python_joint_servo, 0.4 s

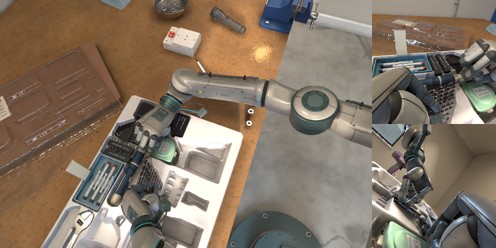R joints 77 8 82 20 22 -88 -78, 665 28 82, 2 64 -77, 1 77 64, 0, tips 22 45 80, 17 52 120, 6 37 87, -8 32 78, -19 32 71. L joints 124 43 32 105 -113 -9 114, 599 100 83, 2 -67 -74, -98 -17 13, 0, tips 15 -38 122, 17 -56 121, 7 -32 70, -7 -29 64, -17 -31 56. Torso joints 765. Camera 440 162 738, 25 -36 -90, -84 -54 -2
right.servo_j([1.345, 0.132, 1.423, 0.345, 0.376, -1.531, -1.356])
right.gripper.move(0.000)
right.move_thumb(0.022, 0.045, 0.080)
right.move_index(0.017, 0.052, 0.120)
right.move_middle(0.006, 0.037, 0.087)
right.move_ring(-0.008, 0.032, 0.078)
right.move_little(-0.019, 0.032, 0.071)
left.servo_j([2.164, 0.744, 0.556, 1.836, -1.968, -0.161, 1.988])
left.gripper.move(0.000)
left.move_thumb(0.015, -0.038, 0.122)
left.move_index(0.017, -0.056, 0.121)
left.move_middle(0.007, -0.032, 0.070)
left.move_ring(-0.007, -0.029, 0.064)
left.move_little(-0.017, -0.031, 0.056)
torso.move(0.765)

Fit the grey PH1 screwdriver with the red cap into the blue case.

right.servo_j([1.443, 0.323, 1.361, 0.681, 0.303, -1.320, -1.363])
right.move_index(0.017, 0.050, 0.119)
left.servo_j([2.205, 0.681, 0.519, 1.840, -1.912, -0.199, 1.987])
left.move_thumb(0.016, -0.054, 0.116)
left.move_index(0.018, -0.043, 0.116)
left.move_ring(-0.008, -0.029, 0.063)
left.move_little(-0.016, -0.031, 0.058)
